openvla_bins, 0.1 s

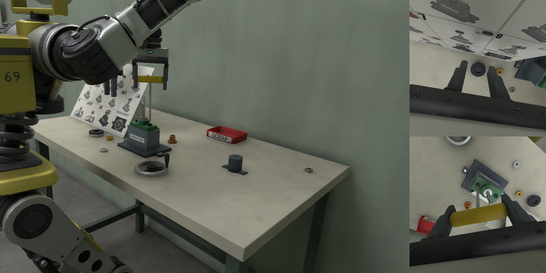R -178 -168 1029, -6 95 30, -100 -4 -7, 83. L -375 -174 1248, -6 95 30, 75 24 -62, 38. Base. Camera 388, 6 -95 -30

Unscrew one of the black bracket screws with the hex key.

127 128 128 125 167 140 170 128 128 128 128 128 128 87 128 128 128
